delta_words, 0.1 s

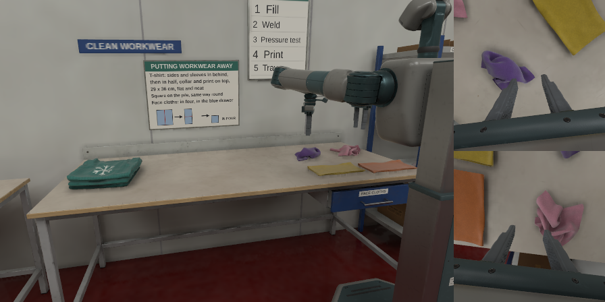R 821 288 1711, 0 100 0, -21 0 98, 60. L 483 307 1636, 0 100 0, -35 0 -94, 51. Base. Camera 1285, 0 24 97, 100 2 0

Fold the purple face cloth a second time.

R right 0 L left 6 down 14 cw 9 close 4 B500500500
